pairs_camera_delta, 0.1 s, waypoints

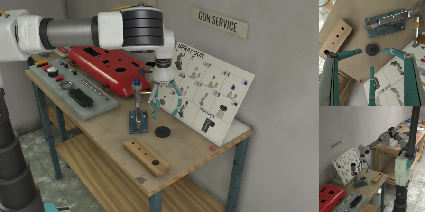R 12 23 1277, -1 85 53, 63 -41 66, 72, tips 0 -42 200, 36 21 199, -37 21 200. Base. Camera 814, 0 -84 -54

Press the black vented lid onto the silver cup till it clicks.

position x=+0 y=+54 z=+35 rotation rx=+0.3 ry=+0.0 rz=-0.3 grip=-1 thumb thumb_x=+0 thumb_y=+1 thumb_z=-1 index index_x=+1 index_y=-1 index_z=+0 middle middle_x=+0 middle_y=+0 middle_z=+0 | base forward=+0 left=+0 turn_left=+0.0
